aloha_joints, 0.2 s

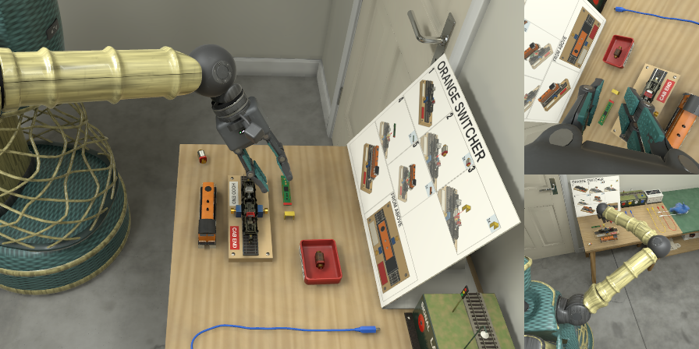R joints 139 54 40 108 83 57 -58, 817 -388 954, 54 -12 -83, -80 -37 -47, 38. Torso joints 475. Camera 870 -1079 1715, -7 67 -74, 98 18 7
[2.429, 0.939, 0.690, 1.883, 1.446, 0.993, -1.014, 0.34, 0.475]

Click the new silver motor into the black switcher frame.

[2.474, 0.950, 0.684, 1.993, 1.437, 1.026, -0.969, 0.34, 0.475]
